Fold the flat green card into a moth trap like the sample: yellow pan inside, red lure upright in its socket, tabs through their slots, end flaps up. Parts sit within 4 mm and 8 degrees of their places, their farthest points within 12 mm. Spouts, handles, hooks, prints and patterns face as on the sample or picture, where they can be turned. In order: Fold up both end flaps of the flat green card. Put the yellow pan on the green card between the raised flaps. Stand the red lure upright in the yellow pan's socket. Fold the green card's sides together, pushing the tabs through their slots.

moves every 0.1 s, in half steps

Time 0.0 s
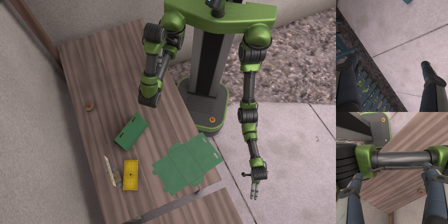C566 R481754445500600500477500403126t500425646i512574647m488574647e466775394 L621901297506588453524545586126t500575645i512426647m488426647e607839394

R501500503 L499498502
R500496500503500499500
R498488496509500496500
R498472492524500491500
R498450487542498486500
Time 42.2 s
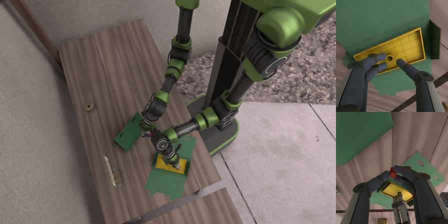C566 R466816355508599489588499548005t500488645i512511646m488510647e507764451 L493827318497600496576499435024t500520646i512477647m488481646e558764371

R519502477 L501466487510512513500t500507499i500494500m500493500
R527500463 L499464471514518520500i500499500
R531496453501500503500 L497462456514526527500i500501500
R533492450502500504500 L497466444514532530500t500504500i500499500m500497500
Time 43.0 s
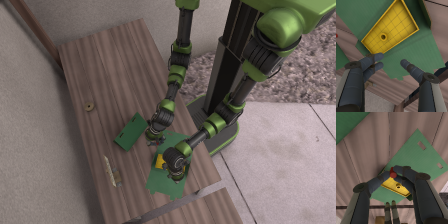C566 R474814342506599491588499548005t500488645i512511646m488510647e507761441 L491818303472594519550531419037t500527645i512474647m488474646e562764367

R524484465505500503500 L494496438524532529500
R524486468505500503500 L492500436527530528500t500502500i500498500m500498500
R525486466505500503500 L492504432528530527500
R529488464505500503500 L490504428529530525500t500504500i500496500m500496500
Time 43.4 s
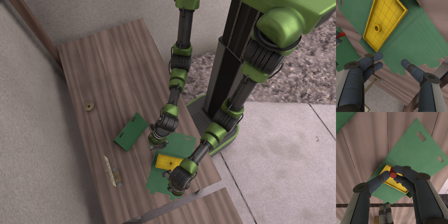C566 R478812337504600494588499548005t500488645i512511646m488510647e507758435 L489819293463585538530550419040t500529645i512472647m488473646e558761357

R538494453505500503500 L489502416531528522500
R548502440507500504500 L487498410531526519500
R558518428509500505500 L490496428522520514500
R563530421509500505500 L495494455
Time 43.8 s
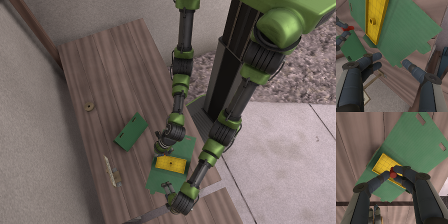C566 R485814327502600498588499548005t500488645i512511646m488510647e509753424 L487818280462573556513565425045t500531645i512470647m488470646e551751337

R555530433 L499496483505504503500
R541520452t500507497i500494497m500494497
R524508477499500502500t500508497i500493497m500493497
Rt500507498i500494498m500494498 L501496506
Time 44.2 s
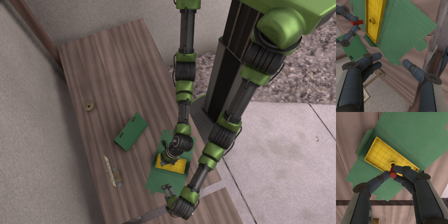C566 R492817319500600500588500548005t500488645i512511646m488509646e511746413 L487818279462572558512566426045t500532645i512470647m488470646e550748333

Rt500506498i500495498m500495498
R502498501
hold
R502498501
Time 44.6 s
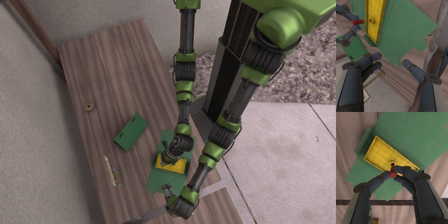C566 R492817318500600500588500548005t500488645i512511646m488510647e512745412 L487818279462572558512566426045t500532645i512470647m488470646e550748333

R501502503t500509496i500492497m500492497
R501508503t500511495i500490496m500490496
R501516503t500512495
R501522503t500511495
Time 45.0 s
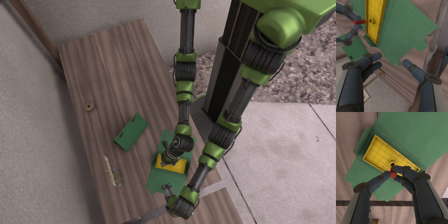C566 R492819318500600500588500548004t500489645i512511646m488509646e512745412 L487818279462572558512566426045t500532645i512470647m488470646e550748334

R501524503
R501522503
R501518503
R500516504
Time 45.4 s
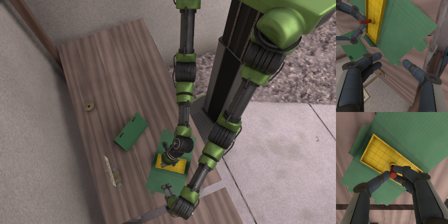C566 R492822318500600500588500548004t500489644i512511646m488509646e512744411 L487818279462572558512566426045t500532645i512470647m488470646e550748333

R501512503
R501512503
R501512503
R501514503t500511495i500489495m500489495
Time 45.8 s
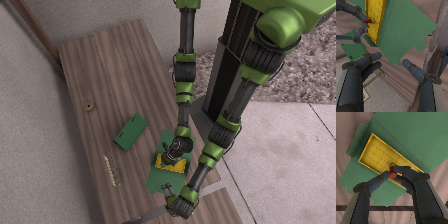C566 R492825318500600500588500548004t500489644i512511646m488509646e512743410 L487818279462572558512566426045t500532645i512470647m488470646e550748333

R500518504t500513495i500488495m500488495
R501516503t500510496i500490496m500490496
R500516504t500512495i500489496m500488495
R500514504t500514494i500488495m500487495
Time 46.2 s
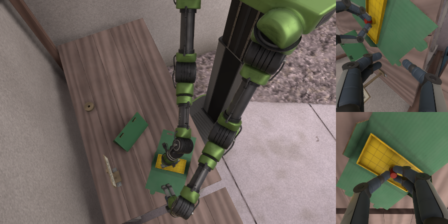C566 R492827318500600500588500548003t500489644i512511645m488509646e511742408 L487818279462572558512566426045t500532645i512470647m488470646e550748333

Rt500516493i500486494m500486494
hold
Rt500515493
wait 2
R502500504t500516492i500487495
R502494504
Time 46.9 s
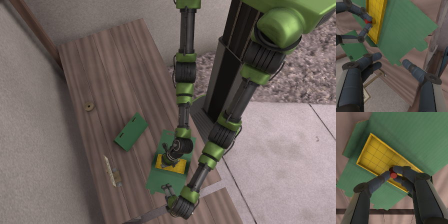C566 R492827318500600500588500548003t500490644i512511645m488509646e511742408 L487818279462572558512566426045t500532645i512470647m488470646e550748333

R502490504
R502488504
R501488506500504500500t500514494i500489496m500488495
R501492506500506500500t500510496i500491497m500490496
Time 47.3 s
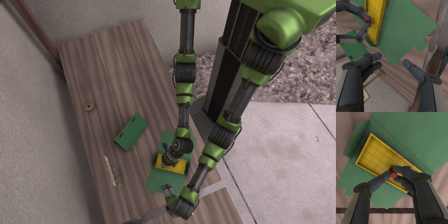C566 R492826318500600500588500548003t500490644i512511646m488509646e512743409 L487818279462572558512566426045t500532645i512470647m488470646e550748333

R501496506500508500500
R501498503500508500500t500511495i500491496
hold
R501500503500504500500
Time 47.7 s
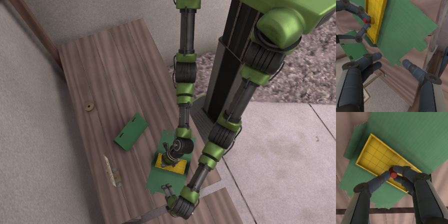C566 R492826318500600500590500544003t500490644i512511646m488509646e512742408 L487818279462572558512566426045t500532645i512470647m488470646e550748334

R501502503
R501506506
R501508503
R501508503
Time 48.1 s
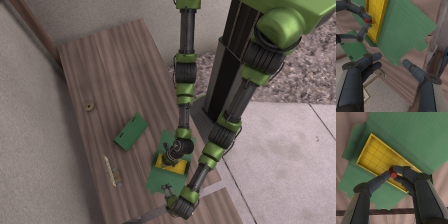C566 R492827318500600500590500543003t500490644i512511646m488509646e512741407 L487818279462572558512566426045t500532645i512470647m488470646e550748334

R501506503
Rt500512494i500489496m500488495
Rt500514493i500488495m500487494
Rt500516492i500486494m500486493
hold
Ri500487495
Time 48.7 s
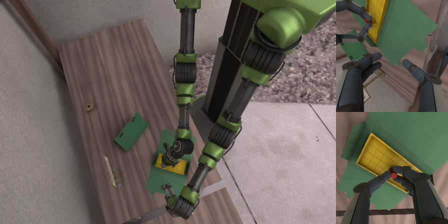C566 R492827318500600500590500543002t500490644i512511645m488509646e512740407 L487818279462572558512566426045t500532645i512470647m488470646e550748333

Rt500514494i500489496m500488495
R500506504t500506497i500495498m500495497
R500508504t500496501i500502501m500504500
Rt500493502i500504501m500506501
R501506506t500487502i500510501m500512501
Rt500488501i500511501m500513501
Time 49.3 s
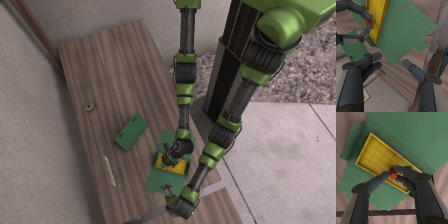C566 R492828318500600500590500543013t500484645i512513645m488514646e512740406 L487818279462572558512566426045t500532645i512470647m488470646e550748333

R500496504t500493500i500512501m500508500
R500486504t500499500i500504501m500503500
R501474506i500499500m500499500
R501464506i500498500m500499500
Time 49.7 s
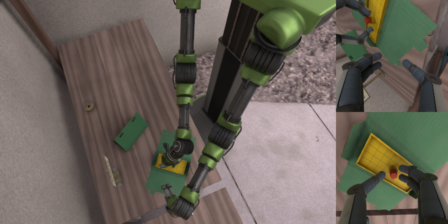C566 R492827318500600500590500543028t500478646i512523647m488522647e512741407 L487818279462572558512566426045t500532645i512470647m488470646e550748334

R501458506498504499500 L502498504
R500460507496510495500 L504500500499500502500
R503462518497522489500t500498500i500502500m500502500 L507504500
R506458532499538483500 L505506503496500500500
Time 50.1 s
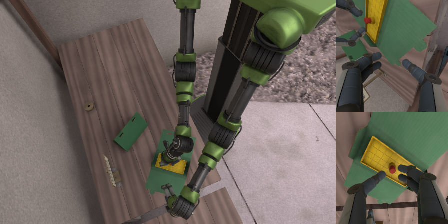C566 R492821319502600499592498539027t500478646i512522647m488521647e512744411 L487819279461572558512566426045t500532645i512470647m488470646e550749334

R514456551501554479500t500498500 L500506507491502495500
R519460565503564476500 L494506510486504492500
R521472576504570474500t500497500i500503500m500503500 L489504514484506488500
R524484580504574474500 L486502515483508485500
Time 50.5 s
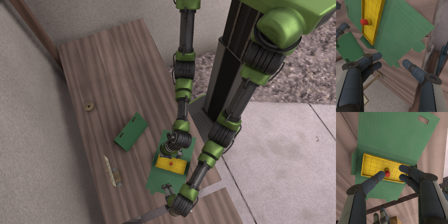C566 R495815327514599496599487508031t500475646i512524647m488523647e511749417 L487820280465576554513561422045t500532645i512470647m488470646e550750336

R524496583504576474500t500495500i500504500m500505500 L484502514482508484500
R526504584503576476500i500503500 L483502513482508484500
R527512582500576477500 L483504513482508484500
R529520583499576478500 L483506513483508482500
